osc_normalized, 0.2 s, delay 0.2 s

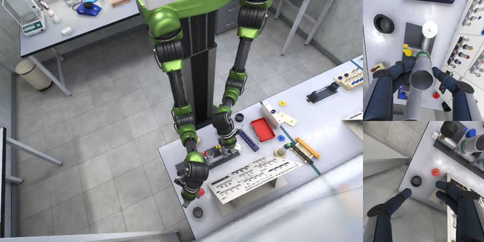R 645 -400 212, 0 0 -100, -57 82 0, 48, tips 0 -33 145, 12 32 146, -12 32 146. L 493 -115 159, 0 1 -100, 99 14 0, 31, tips 0 23 145, 12 -25 147, -12 -25 146. Base. Camera 797 -407 1218, -48 11 -87, 41 91 -10

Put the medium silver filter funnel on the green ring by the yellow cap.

[0.000, 0.000, 0.000, 0.000, 0.000, 0.000, 0.23, 0.000, 0.000, 0.000, 0.000, 0.000, 0.000, 0.000, 0.000, 0.000, 0.003, 0.000, -0.032, 0.009, 0.000, 0.004, 0.75, 0.000, 0.000, 0.000, 0.000, 0.000, 0.000, 0.000, 0.000, 0.000, 0.000, 0.000, 0.000]
